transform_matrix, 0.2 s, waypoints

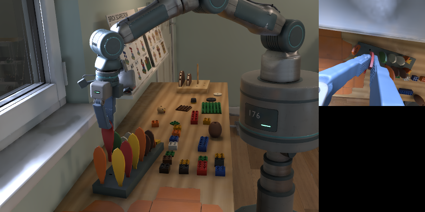R 771 -141 189, 4 -8 -100, -88 -48 0, 5. Base. Camera 1299 702 569, -63 -71 -31, -74 67 -4
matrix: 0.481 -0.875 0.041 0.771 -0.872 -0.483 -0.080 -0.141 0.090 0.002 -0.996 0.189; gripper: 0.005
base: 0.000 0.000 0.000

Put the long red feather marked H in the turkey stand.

matrix: 0.481 -0.876 0.043 0.747 -0.873 -0.483 -0.072 -0.145 0.083 -0.003 -0.997 0.284; gripper: 0.000
base: 0.001 0.000 0.000
